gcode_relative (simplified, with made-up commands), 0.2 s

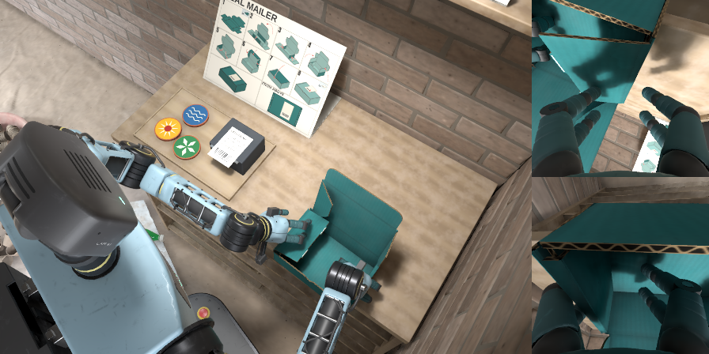R 486 -196 827, 39 2 -92, -22 97 -7, 52, tips 19 -35 131, 19 34 131, -19 33 131, -19 -34 131. L 438 2 900, 70 -7 -71, -30 88 -37, 52, tips 18 35 131, 19 -33 131, -19 -36 131, -19 35 131. Base. Camera 117 -311 1989, 28 38 -88, 79 -61 -1

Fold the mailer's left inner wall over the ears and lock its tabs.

T1 G91 G1 X0.2 Y-0.3 Z-0.2 A0.0 B0.0 C0.0 S69.8
T2 G91 G1 X1.9 Y-4.5 Z-18.0 A1.8 B6.2 C-0.5 S50.7
T2 M100 (thumb) 0.0 -1.6 0.0
T2 M100 (index) 0.0 2.5 0.0
T2 M100 (middle) 0.0 2.4 0.0
T2 M100 (ring) 0.0 -1.1 0.0
